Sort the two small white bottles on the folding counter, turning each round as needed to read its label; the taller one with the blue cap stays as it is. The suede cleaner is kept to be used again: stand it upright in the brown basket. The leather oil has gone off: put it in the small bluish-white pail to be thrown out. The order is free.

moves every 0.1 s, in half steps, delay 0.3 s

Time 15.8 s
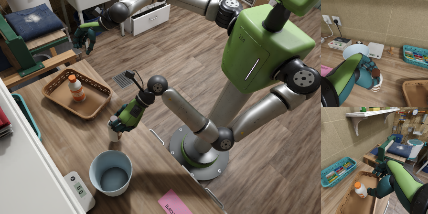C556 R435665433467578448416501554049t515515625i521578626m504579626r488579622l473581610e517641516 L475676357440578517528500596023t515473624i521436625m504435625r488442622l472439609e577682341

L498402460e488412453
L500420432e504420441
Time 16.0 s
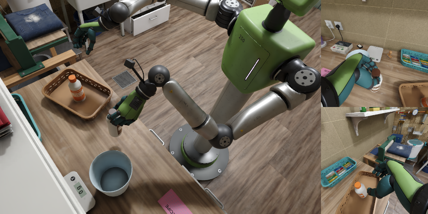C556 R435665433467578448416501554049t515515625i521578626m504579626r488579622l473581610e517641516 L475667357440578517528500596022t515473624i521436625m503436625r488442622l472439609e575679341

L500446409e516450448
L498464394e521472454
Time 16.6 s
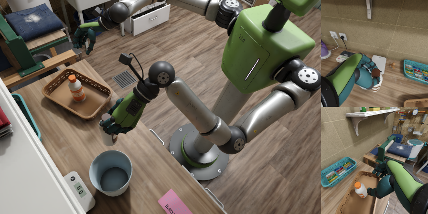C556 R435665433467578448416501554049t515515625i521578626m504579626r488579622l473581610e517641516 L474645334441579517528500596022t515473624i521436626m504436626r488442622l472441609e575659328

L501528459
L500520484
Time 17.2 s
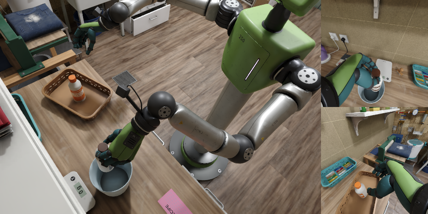C556 R435665433467578448416501554049t515515625i521578626m504579626r488579622l473581610e517641516 L474650314441579517528500596022t515473624i521436626m504436626r488442622l472441609e581660321

hold
hold
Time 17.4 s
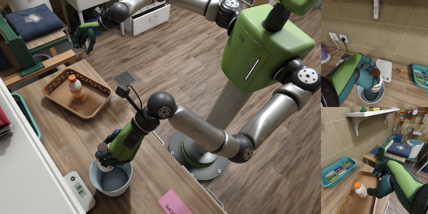C556 R435665433467578448416501554049t515515625i521578626m504579626r488579622l473581610e517641516 L474650314441579517528500596022t515473624i521436626m504436626r488442622l472441609e581660321

L502496501
hold
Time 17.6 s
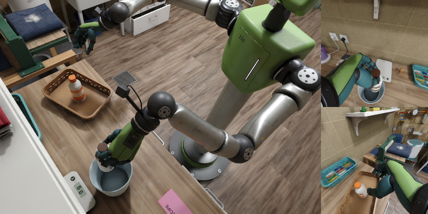C556 R435665433467578448416501554049t515515625i521578626m504579626r488579622l473581610e517641516 L474650314441579517528500596022t515473624i521436626m504436626r488442622l472441609e581660321

hold
hold
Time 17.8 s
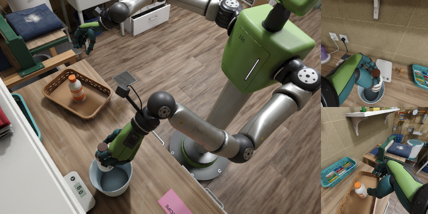C556 R435665433467578448416501554049t515515625i521578626m504579626r488579622l473581610e517641516 L474650314441579517528500596022t515473624i521436626m504436626r488442622l472441609e581660321

L502526499
L503556497
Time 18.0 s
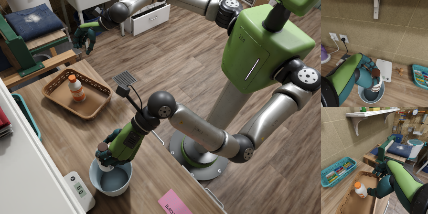C556 R435665433467578448416501554049t515515625i521578626m504579626r488579622l473581610e517641516 L474650314441579517528500596022t515473624i521436626m504436626r488442622l472441609e581660321

L504582495
L503590497
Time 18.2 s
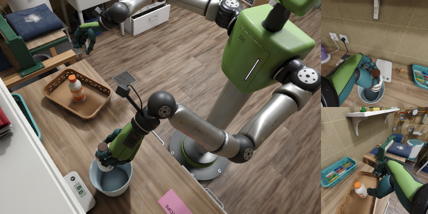C556 R435665433467578448416501554049t515515625i521578626m504579626r488579622l473581610e517641516 L474652314440578517528500596022t515473624i521436626m504436626r488442622l472441609e581662321

L502590499t503482495m500508497
L502584501
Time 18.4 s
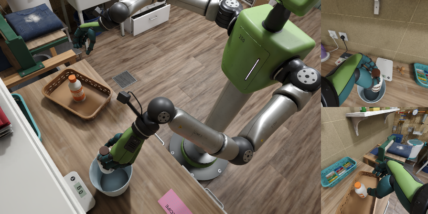C556 R435665432467578448416501554049t515515625i521578626m504579626r488579622l473581610e517641516 L474661314441579517528500596022t515473624i521436626m504436626r488442622l472441609e584667321

L502574501
L502564501
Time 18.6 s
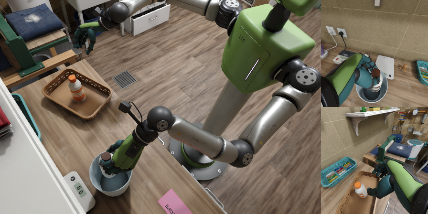C556 R435665433467578448416501554049t515515625i521578626m504579626r488579622l473581610e517641516 L475669314441579517528500596022t515473624i521436626m504436626r488442622l472441609e585671321

L500550500
L500540500e511514499
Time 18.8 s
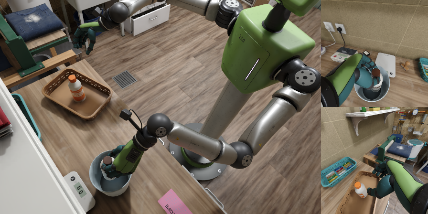C556 R435665433467578448416501554049t515515625i521578626m504579626r488579622l473581610e517641516 L475680314441579517528500596022t515473624i521436626m503436626r488442622l472441609e589678322

L502528501
L502518499
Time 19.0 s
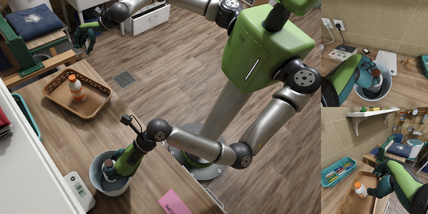C556 R435665433467578448416501554049t515515625i521578626m504579626r488579622l473581610e517641516 L475686314441579517528500596022t515473624i521436626m503436626r488442622l472441609e590681323

L501506498
hold
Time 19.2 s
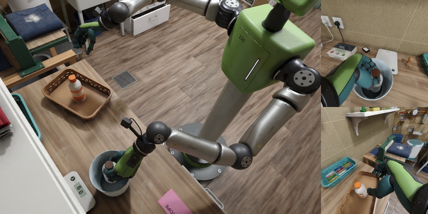C556 R435665433467578448416501554049t515515625i521578626m504579626r488579622l473581610e517641516 L475690314441579517528500596022t516473624i521436626m503436626r488442622l472441609e591682322

R500500500
hold
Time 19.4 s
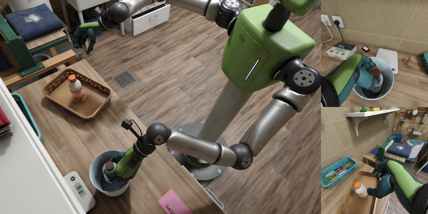C556 R435665433467578448416501554049t515515625i521578626m504579626r488579622l473581610e517641516 L475690314440578517528500596022t516473624i521436626m503437625r488442622l472441609e591682322

L500504500t500486497i500508498m501505498
Lt500495499i500503499m500502499
L500502500t500501500i500499500m500499500r500499500l500499500
Lt500501500r500498500l500498500
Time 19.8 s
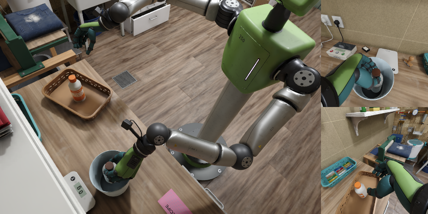C556 R435665433467578448416501554049t515515625i521578626m504579626r488579622l473581610e517641516 L475690314440578517528500596024t517474624i521435626m504436625r488442622l472441609e591682322

Lt500502500i500498500m500498500r500497500l500497500
Lt500502500i500498500m500497500r500497500l500497500
Lt499505500i500493500m500493500r500493500l500493500
Lt499511500i500489500m500488500r500485500l499485500
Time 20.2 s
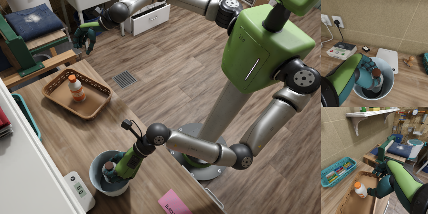C556 R435665433467578448416501554049t515515625i521578626m504579626r488579622l473581610e517641516 L475690314441579517528500596026t517476624i521434626m504435625r488441622l472439609e591682322

L500498500t498512500i500490500m500489500l500487501
L509482498t499506500r500489500l501487500
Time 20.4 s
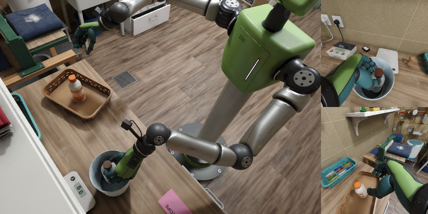C556 R435665433467578448416501554049t515515625i521578626m504579626r488579622l473581610e517641516 L475691314441579517528500596031t517478624i521432626m504432625r488438622l472436609e591682322

L518460495t499500500r500493500
L529436491t500497500r500496500
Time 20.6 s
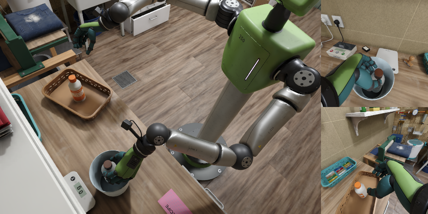C556 R435665433467578448416501554049t515515625i521578626m504579626r488579622l473581610e517641516 L475690314441579517528500596046t516485625i521424626m504424625r488428622l472426610e591682322

L539420488l500499499
L550416485e518472465
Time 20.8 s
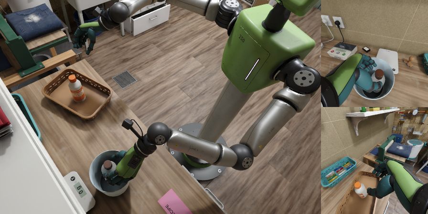C556 R435665433467578448416501554049t515515625i521578626m504579626r488579622l473581610e517641516 L477686313440578517528500596050t515487624i521422626m504422625r488423622l473420610e592681321

L557420482
L554438484
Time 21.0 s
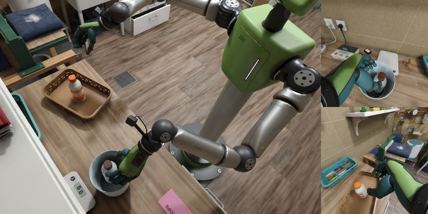C556 R435665433467578448416501554049t515515625i521578626m504579626r488579622l473581610e517641516 L481678312440578517528500596049t515485625i521422626m504422625r488421622l473419610e593679318

L545454487
L525474492
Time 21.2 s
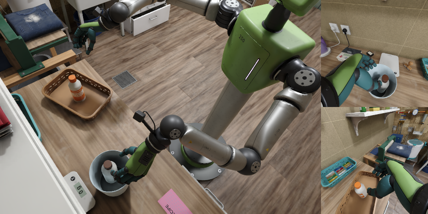C556 R435665433467578448416501554049t515515625i521578626m504579626r488579622l473581610e517641516 L486671310440578517528500596048t515485625i521422626m504421625r488421622l473419609e594678316

hold
L500500500
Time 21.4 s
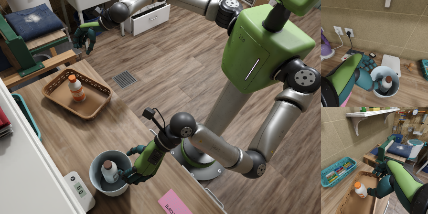C556 R435665433467578448416501554049t515515625i521578626m504579626r488579622l473581610e517641516 L491665309441579517528500596048t515485625i521422626m504421625r488421622l473419609e597676313

hold
L500500500
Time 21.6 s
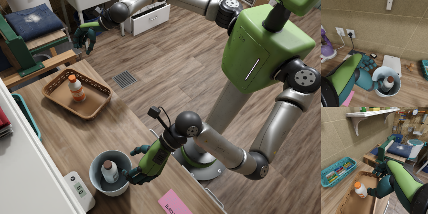C556 R435665433467578448416501554049t515515625i521578626m504579626r488579622l473581610e517641516 L493662308441579517528500596048t515485625i521422626m504421625r488421622l473419609e598675311

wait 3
L499500498
hold
L500500500
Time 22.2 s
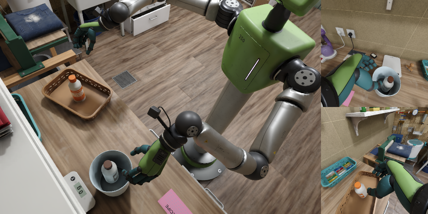C556 R435665433467578448416501554049t515515625i521578626m504579626r488579622l473581610e517641516 L494662308441579517528500596048t515485625i521422626m504421625r488421622l473419609e598675311

hold
hold
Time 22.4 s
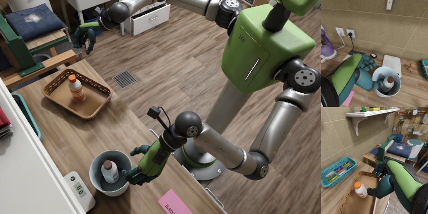C556 R435665433467578448416501554049t515515625i521578626m504579626r488579622l473581610e517641516 L493662308441579517528500596048t515485625i521422626m504421625r488421622l473419609e598675311

hold
hold
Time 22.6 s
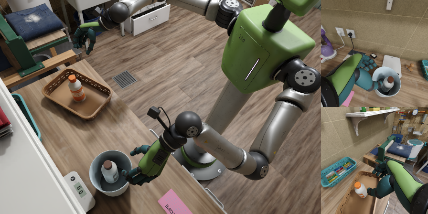C556 R435665433467578448416501554049t515515625i521578626m504579626r488579622l473581610e517641516 L493662308441579517528500596048t515485625i521422626m504421625r488421622l473419609e598675311

hold
hold
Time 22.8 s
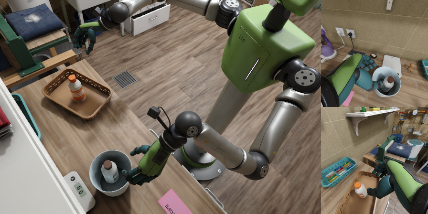C556 R435665433467578448416501554049t515515625i521578626m504579626r488579622l473581610e517641516 L493662308441579517528500596048t515485625i521422626m504421625r488421622l473419609e598675311

hold
hold
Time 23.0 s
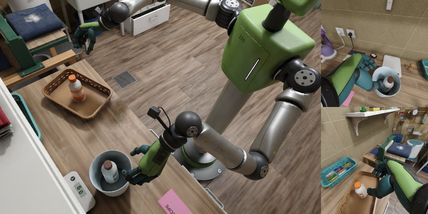C556 R435665433467578448416501554049t515515625i521578626m504579626r488579622l473581610e517641516 L493662308441579517528500596048t515485625i521422626m504421625r488421622l473419609e598675311

hold
hold
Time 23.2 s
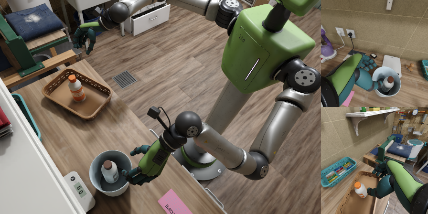C556 R435665433467578448416501554049t515515625i521578626m504579626r488579622l473581610e517641516 L493662308441579517528500596048t515485625i521422626m504421625r488421622l473419609e598675311

done
